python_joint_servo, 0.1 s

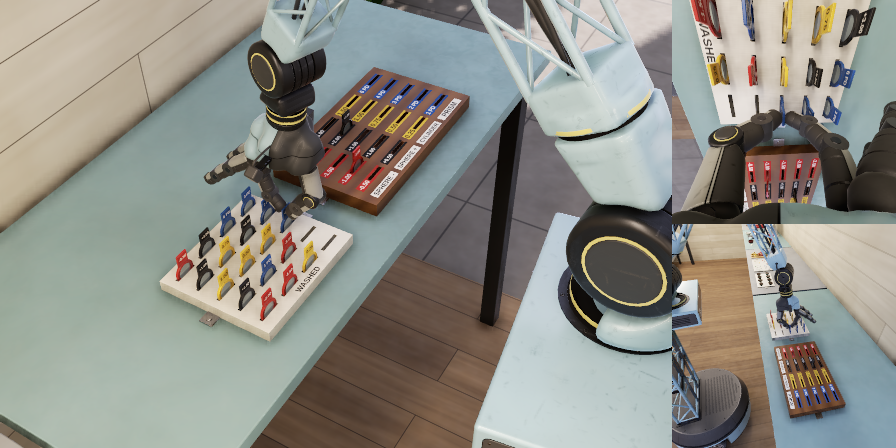R joints 12 30 -6 124 10 20 -18, 597 -156 70, 10 -2 -99, 98 -14 11, 2, tips 0 -15 176, 30 125 156, 0 11 178, -30 125 156. Torso joints 542. Camera 69 738 996, 32 -65 -69, -91 -41 -4
arm.servo_j([0.207, 0.532, -0.096, 2.160, 0.178, 0.351, -0.311])
arm.gripper.move(0.002)
arm.move_thumb(0.000, -0.015, 0.176)
arm.move_index(0.030, 0.125, 0.156)
arm.move_middle(0.000, 0.011, 0.178)
arm.move_ring(-0.030, 0.125, 0.156)
torso.move(0.542)

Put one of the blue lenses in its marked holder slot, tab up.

arm.servo_j([0.205, 0.527, -0.097, 2.161, 0.177, 0.354, -0.310])
arm.gripper.move(0.000)
arm.move_thumb(0.000, -0.011, 0.176)
arm.move_middle(0.000, 0.007, 0.178)
